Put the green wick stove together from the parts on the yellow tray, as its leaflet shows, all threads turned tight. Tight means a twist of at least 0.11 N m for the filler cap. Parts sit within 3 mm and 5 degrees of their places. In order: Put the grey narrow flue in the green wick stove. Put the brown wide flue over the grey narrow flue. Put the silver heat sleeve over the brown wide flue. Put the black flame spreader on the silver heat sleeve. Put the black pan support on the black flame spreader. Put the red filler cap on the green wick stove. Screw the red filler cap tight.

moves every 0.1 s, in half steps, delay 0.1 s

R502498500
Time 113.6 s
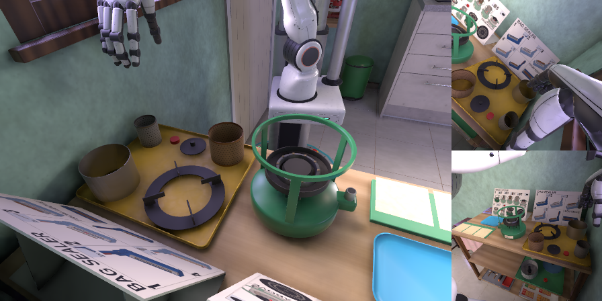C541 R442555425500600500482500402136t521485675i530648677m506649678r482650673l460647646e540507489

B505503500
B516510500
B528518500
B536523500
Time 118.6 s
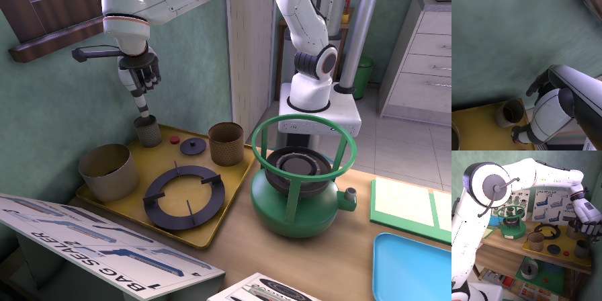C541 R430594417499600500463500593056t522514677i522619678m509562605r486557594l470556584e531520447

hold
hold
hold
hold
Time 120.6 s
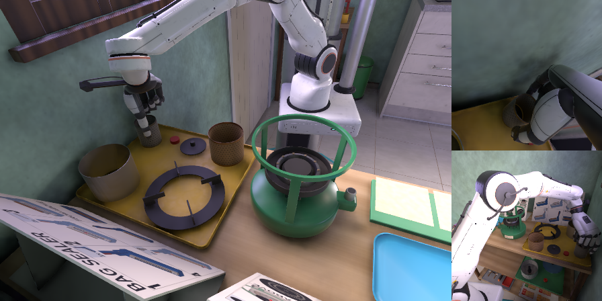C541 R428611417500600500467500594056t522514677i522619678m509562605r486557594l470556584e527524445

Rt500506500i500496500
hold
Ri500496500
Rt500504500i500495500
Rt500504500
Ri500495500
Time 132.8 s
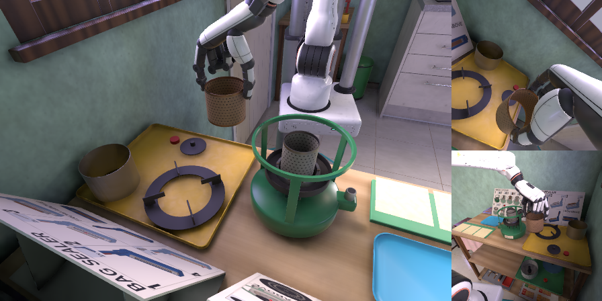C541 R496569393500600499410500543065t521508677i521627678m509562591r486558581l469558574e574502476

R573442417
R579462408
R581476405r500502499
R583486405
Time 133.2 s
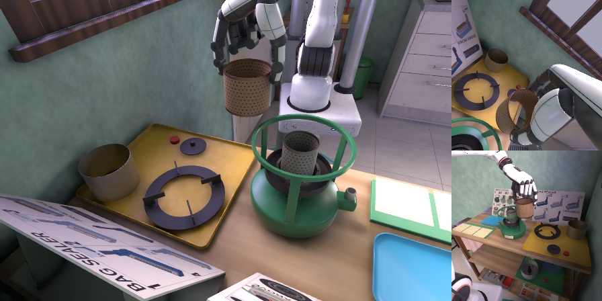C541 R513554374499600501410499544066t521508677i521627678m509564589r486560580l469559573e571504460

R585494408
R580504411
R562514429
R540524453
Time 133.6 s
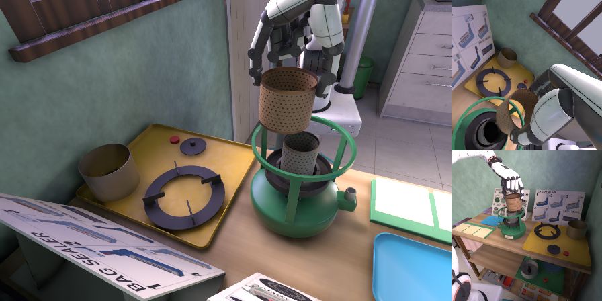C541 R528553356499600501410499544066t521508677i521627678m509564589r486561579l469559572e572508447

R521522478
R508510493
hold
hold
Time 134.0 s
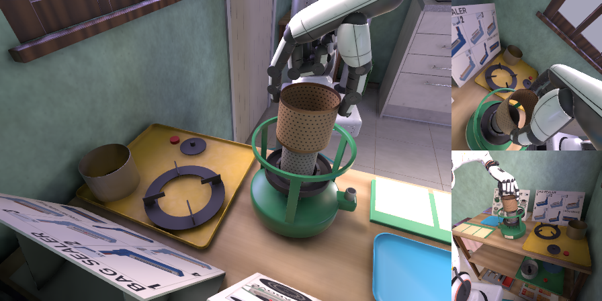C541 R534557349500600501410499544066t521508677i521627678m509564589r486561579l469559572e573510441

R500498502498500500500
hold
hold
R498524502500500498500
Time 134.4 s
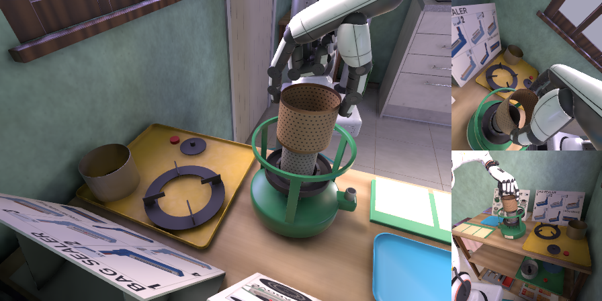C541 R534557349500600500410500544066t521508677i521627678m509564589r486561579l469559572e573510441

R498552502499500496500
R498578502
R499582504
R499570504
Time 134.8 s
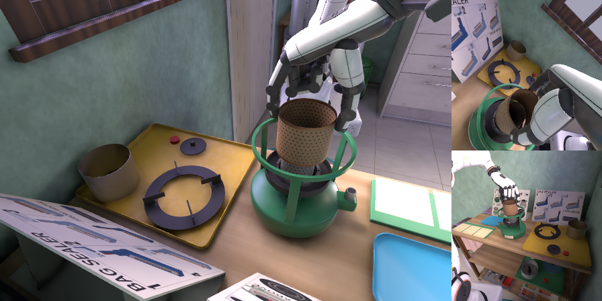C541 R534568349502600500410502544066t521508677i521627678m509564589r486561579l469559572e572510442

R499546504
R499530504
R499524504
R500510502
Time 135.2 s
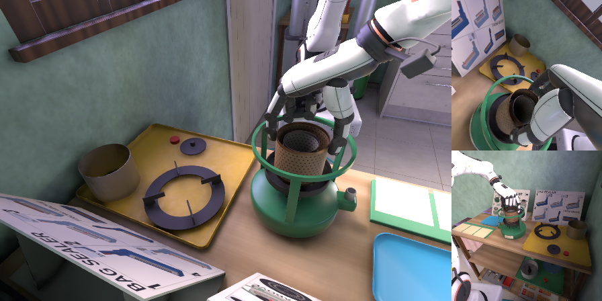C541 R534580349502600500410502544066t521508677i521627678m509564589r486561579l469559572e572510442

Rt500516500i502485501
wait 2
Rt500508500i500492500
R500498502t501500500i499500500
R500488502t500499500i499501500
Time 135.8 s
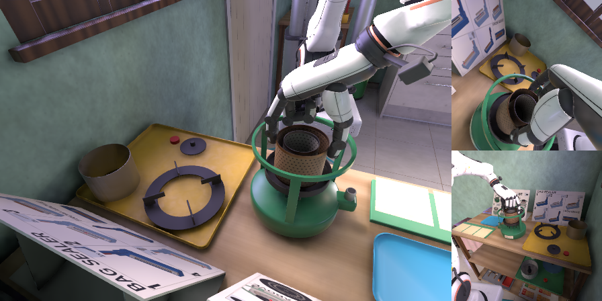C541 R534581349501600500410501544067t521507677i521627678m509564589r486561579l469559572e572510442

R497472504t500498500i500501500
R491442504500498500500t500498500i500501500
R480418506500496500500t500497500i500502500
R451414510500494500500t500491500i500508500m500499506r500498505l501498503
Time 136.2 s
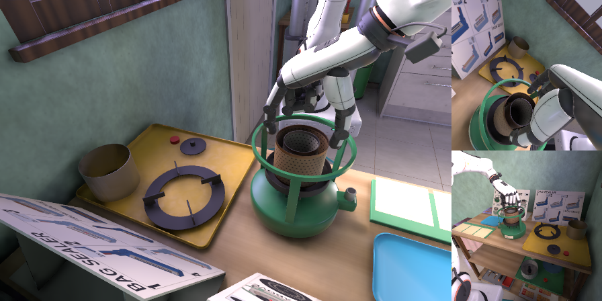C541 R533573349501600500410501543070t521505677i521629678m509564589r486561579l469559572e572510443

R419430518500490500500t500486500i500513500m500499508l500498504
R391466522500488500500t500487500i501509501m500499508r500497510l501497508
R381500524500490500500i501507499m500500509l500499505
R379524523500490502500m500500508r500500505
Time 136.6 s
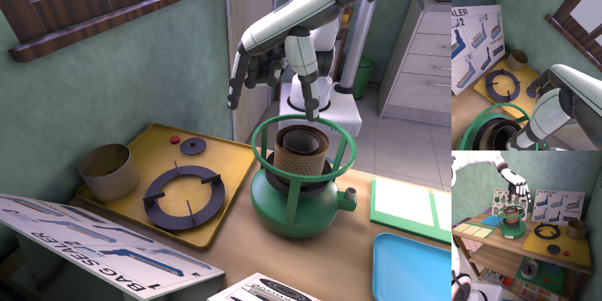C541 R514562353502600500407502536091t521490677i521641678m509562597r486558587l469556579e569509445

R376532525500488502500t500499500m500500506r500500503l501500502
R381536524500490502500r500500503l501500502
R379536523497490504500m500499501l501500502
R379536523497490504500r500499502l500500502
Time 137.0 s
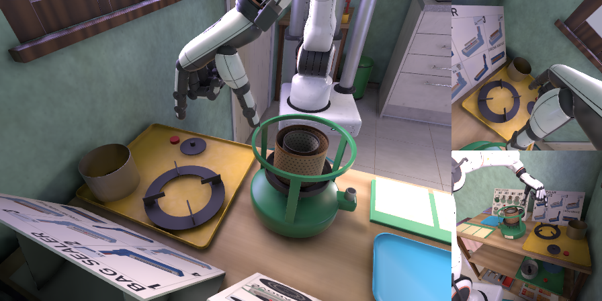C541 R488569357503600501404502528094t521488676i522644677m509562605r486558592l470556582e562509447

R378536525497490504500m500500501
R381536524497490504500l500499502
R381536524497488505500
R381536524497488505500
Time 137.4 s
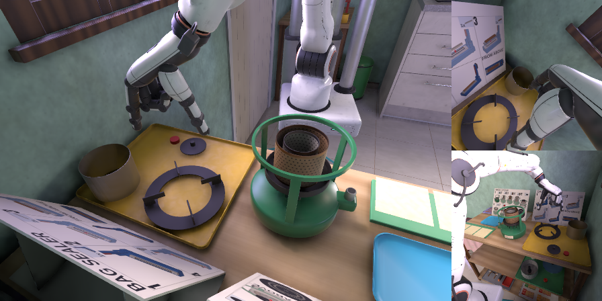C541 R461577362503600501402502520094t521488676i522645677m509562606r486557593l469556584e553511445

R381536524497490504500
R379538523497490504500l501500500
R381538522497490504500
R387542521499490504500
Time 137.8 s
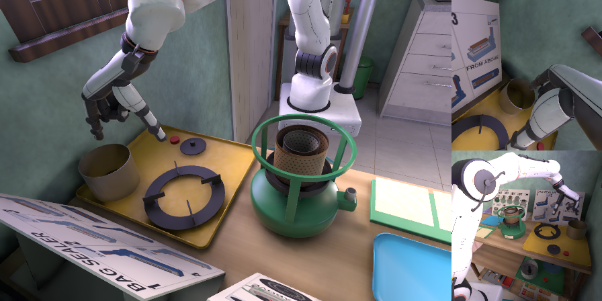C541 R435585367502600501401502511094t521488676i522645677m509562606r486557593l470555584e541517442

R400544520499492506500
R432542514497494505500
R459534510
R483518503
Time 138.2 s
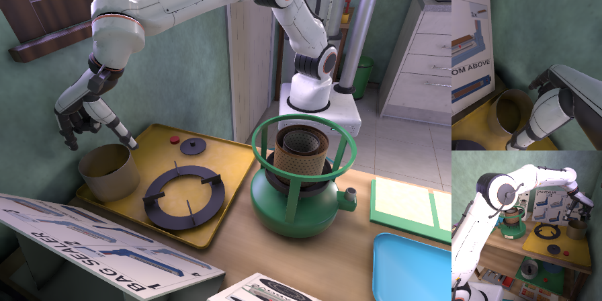C541 R417594370501600501400501506094t521488676i522645677m509562606r486557593l470555584e529526440

R496506501
hold
hold
R504498501
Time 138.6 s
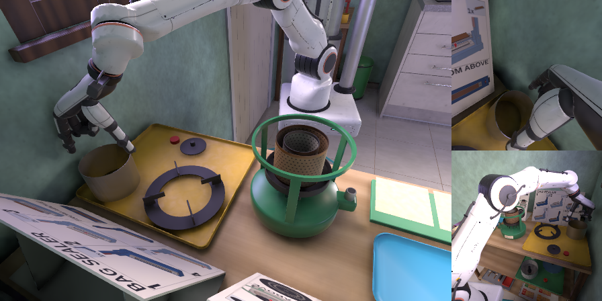C541 R415596370500600500400500506094t521488676i522645677m509562606r486557593l470555584e528527439

hold
R502508502t500496499i500504499
R500526502
R500542500
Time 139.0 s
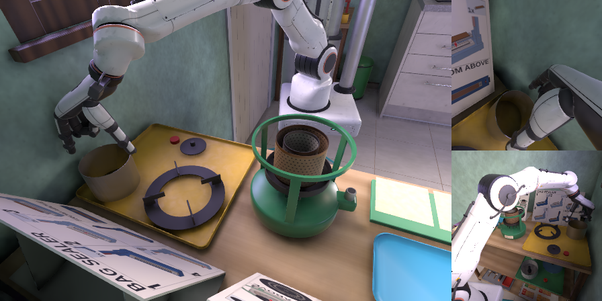C541 R415597370500600500400500506097t521486676i522647677m509562606r486557593l470555584e528526440

R500544500
R502530500500500500500
hold
hold
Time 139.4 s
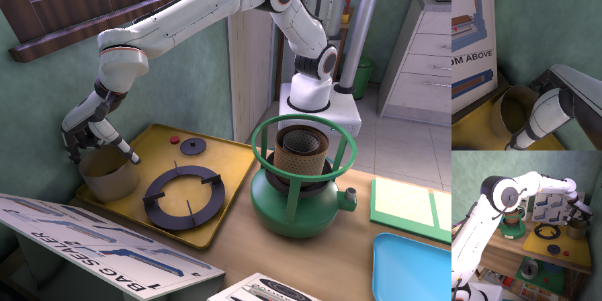C541 R414606370500600500400500506100t521484675i522649676m509562606r486557593l470555584e527528439

hold
R502498502
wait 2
R504496503
hold
R504496503
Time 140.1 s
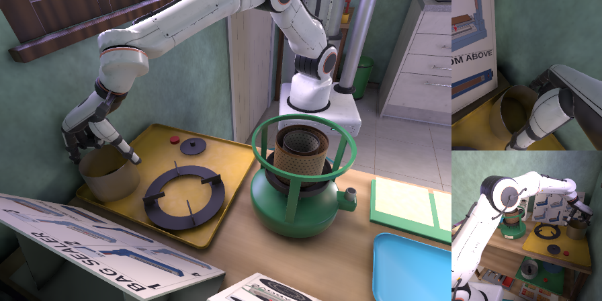C541 R415605370500600500400500506100t521484675i522649676m509562606r486557593l470555584e527528439

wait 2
Rt500504501i500497501
Rt500506501i500495501
Rt500507501i500496501
Rt500506501i500497501
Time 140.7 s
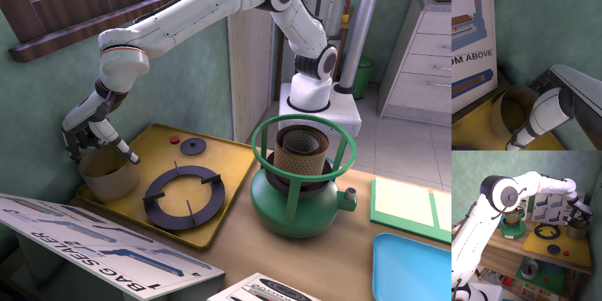C541 R415605370500600500400500506094t521488676i522645677m509562606r486557593l470555584e527528439

Rt500502501
Rt500504502i500490502m500500499r500500499l500500499
Rt500511503i500482503m500499495r500500496l500500497
Rt500517504i500478504l501500496
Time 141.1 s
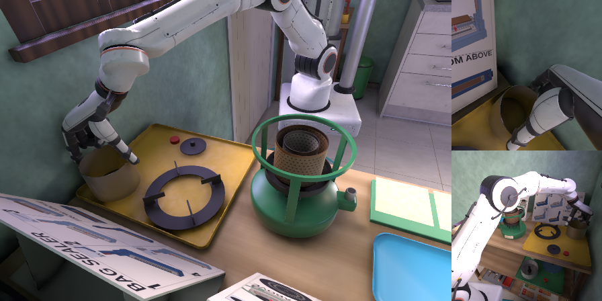C541 R415605370500600500400500506091t521490677i522642678m509562605r486557593l470555584e527528439

Rt500519504i500483503m500500495r500500496l501501496
Rt500520504i500483503m500500495r500500496l501501496
Rr500500496
Rt500519504m500500496r500501496l500501497
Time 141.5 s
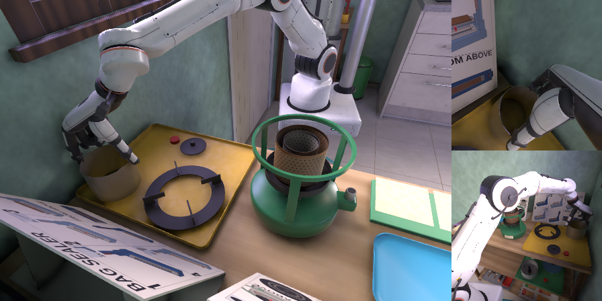C541 R415605370500600500400500506089t521490677i521640679m509562598r486557587l470556579e527528439

Rt500518503m500500496r499501496l500501497
hold
R504496501m500500496r499501496l500501497
R510476500
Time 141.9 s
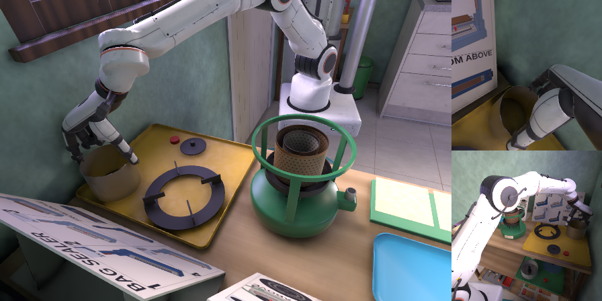C541 R415605370500600500400500506089t521491677i521640679m509562594r486557583l470558575e527528439

R519450498m500501497r500502498l500501498
R540422494
R563410491t501518504m500502498r500502499l500501499
R580408488
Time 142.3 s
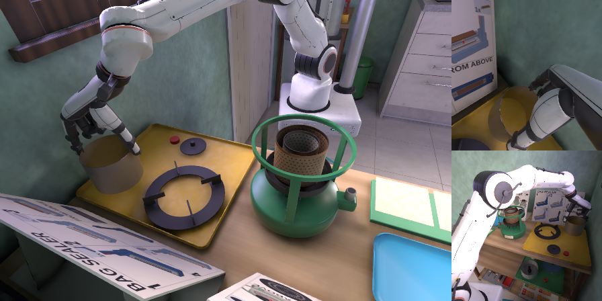C541 R421594369500600500400500506089t521491677i521639679m509563590r486559581l469559573e531524440

R591410486r499502499
R597414486
R599418484
R599418484
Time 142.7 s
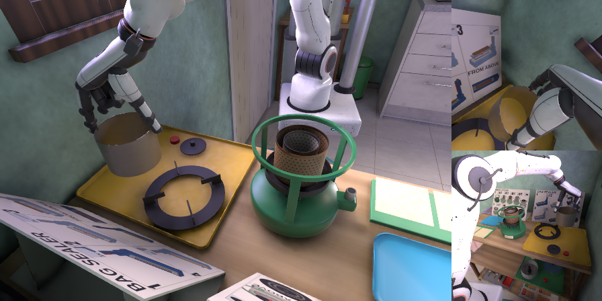C541 R440576366499600500400499506090t521490677i521639679m509564589r485561580l469560572e543515445

R597418486
R601422485t500519504
R606428483
R612436483
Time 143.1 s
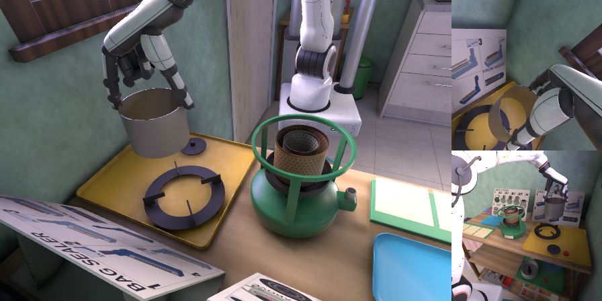C541 R461559362499600500400499506090t521490677i521640679m509564589r485561580l469560572e553510449

R614446481
R619460480
R623472481
R625482479
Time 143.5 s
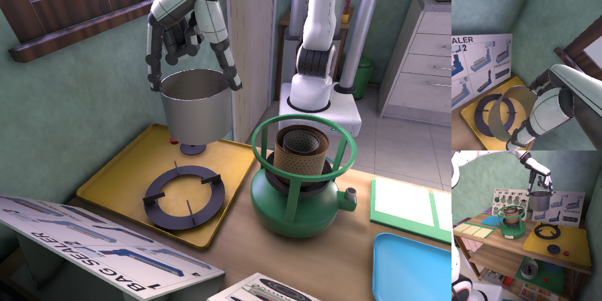C541 R486549358499600500400499506090t521490677i521640679m509564589r485561580l469560572e562507452

R625490479
R625498479
R623500481
R618506482t499519504i501483503
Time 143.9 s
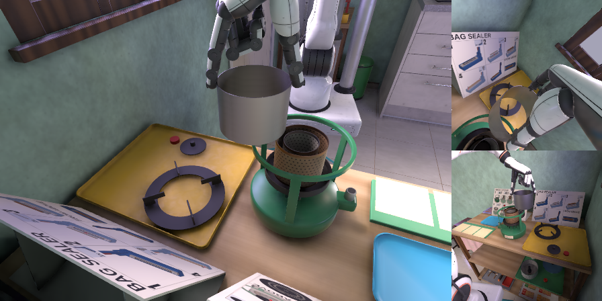C541 R513548353499600500400499506090t521490677i521640679m509564589r485561580l469560572e569505455

R608512482
R578518488
R548522494
R521514498
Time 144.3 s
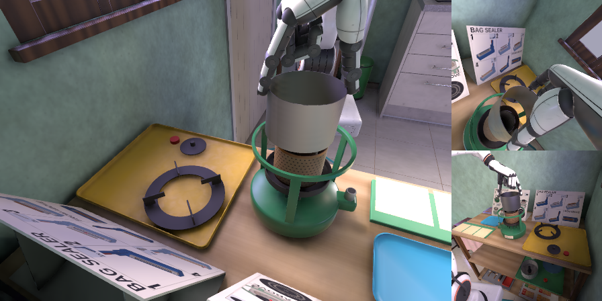C541 R533551350499600500400499506090t520490677i522640679m509564589r485561580l469560572e573505454

hold
hold
hold
hold
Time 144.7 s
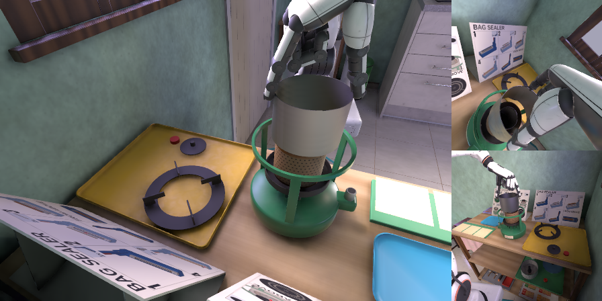C541 R534552349500600500400500506090t520490677i522640679m509564589r485561580l469560572e574505454

hold
hold
R498498502t502519504
hold
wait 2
